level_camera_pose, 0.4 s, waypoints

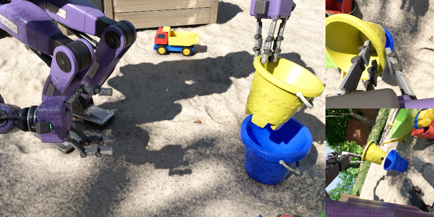R -116 421 592, 100 5 7, -4 99 -16, 128. L 302 358 838, -4 96 -26, -68 17 72, 27. Camera 796, 0 55 84, 100 -1 0
R471605398600505507496599484128 L576589459496596474432517572027

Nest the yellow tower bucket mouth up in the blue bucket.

L581627464517596480449526582022
